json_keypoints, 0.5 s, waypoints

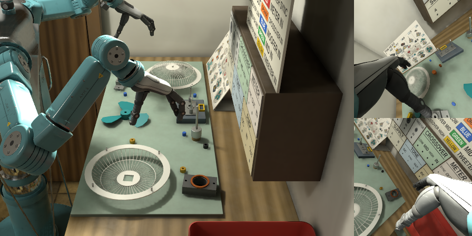R 430 -459 1106, -1 -1 -100, 100 6 -1, 96, tips 15 -12 123, 21 106 124, 4 106 125. L 490 191 1065, 0 1 -100, -100 5 0, 96, tips 15 21 118, 21 -117 116, 4 -120 115. Base. Camera 246 -1315 1671, 23 81 -54, 96 -26 1
{"right": {"points": [431.1, -458.3, 1226.0, 372.5, -462.2, 1106.3, 488.3, -455.7, 1105.6], "thumb": [15.0, -12.0, 123.1], "index": [21.2, 105.6, 124.2], "middle": [4.0, 106.3, 125.3]}, "left": {"points": [490.5, 190.7, 1185.1, 432.1, 194.2, 1065.4, 547.9, 188.6, 1064.9], "thumb": [15.3, 20.9, 117.9], "index": [21.2, -116.5, 116.2], "middle": [4.0, -120.1, 115.2]}, "base": [0.0, 0.0, 0.000]}

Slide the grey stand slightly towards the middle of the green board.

{"right": {"points": [494.5, -354.4, 1137.8, 437.1, -365.1, 1018.0, 551.4, -345.1, 1017.7]}, "left": {"points": [568.4, 89.7, 1110.0, 510.8, 98.1, 990.1, 625.5, 81.2, 989.8], "thumb": [15.9, 12.4, 120.2], "index": [21.1, -108.7, 120.4], "middle": [4.0, -111.9, 119.8]}}
